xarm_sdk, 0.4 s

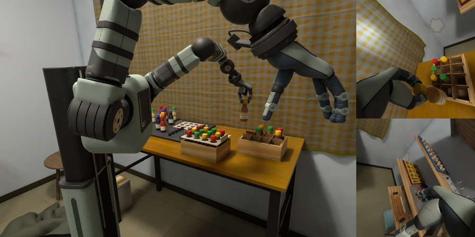R 471 -307 379, 0 0 -100, 100 0 0, 81, tips 13 -10 103, 18 89 104, 3 90 105, -11 90 102. L 540 431 259, -1 -1 -100, -95 -30 1, 20, tips 13 -22 104, 21 -55 106, 5 -54 105, -9 -36 47. Base. Camera 310 -656 472, -11 96 -27, 99 10 -4
right.set_servo_cartesian([470.7, -306.8, 378.7, -179.9, 0.0, 89.9])
right.set_gripper_position(850)
right.move_thumb(12.5, -10.3, 103.3)
right.move_index(17.8, 89.0, 104.3)
right.move_middle(3.3, 89.6, 105.3)
right.move_ring(-10.5, 89.9, 102.2)
left.set_servo_cartesian([539.8, 430.9, 259.0, 179.5, -0.5, -72.3])
left.set_gripper_position(211)
left.move_thumb(12.9, -21.7, 104.5)
left.move_index(20.6, -54.6, 106.0)
left.move_middle(5.5, -54.0, 105.4)
left.move_ring(-8.5, -35.8, 46.9)
base.move(0.0, 0.0, 0.0)

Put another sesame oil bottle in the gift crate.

right.set_servo_cartesian([470.1, -306.5, 379.1, -179.9, 0.0, 89.9])
left.set_servo_cartesian([570.3, 421.6, 242.2, 179.7, -0.6, -75.6])
left.set_gripper_position(57)
left.move_thumb(14.9, -35.7, 101.5)
left.move_index(18.6, -44.6, 103.0)
left.move_middle(4.5, -47.0, 102.5)
left.move_ring(-8.5, -35.8, 46.8)
base.move(-0.1, 0.0, 0.0)
